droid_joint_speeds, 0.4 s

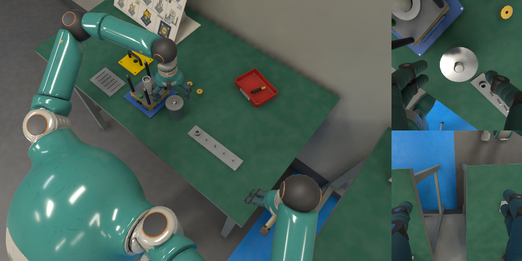R joints 115 127 -55 119 122 -108 -62, 322 -427 204, 1 1 -100, 0 100 1, 126, tips 0 -75 146, 12 74 147, -12 74 147. L joints 139 58 -84 106 -67 89 30, 462 70 125, -1 0 -100, 68 -73 -1, 84, tips 0 51 145, 12 -50 147, -12 -50 147. Torso joints 322. Base. Camera 97 -376 968, 33 31 -89, 65 -76 -2

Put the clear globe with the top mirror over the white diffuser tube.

[0.00, 0.00, 0.00, 0.00, 0.00, 0.00, 0.00, 0.00, 0.000, 0.000, 0.000, 0.000, 0.000, 0.000, 0.000, 0.000, 0.000, -0.04, -0.02, -0.02, 0.00, -0.04, -0.04, 0.01, 0.43, 0.000, -0.017, 0.001, 0.000, 0.008, 0.001, 0.000, 0.012, 0.000, 0.000, 0.000, 0.000, 0.000]
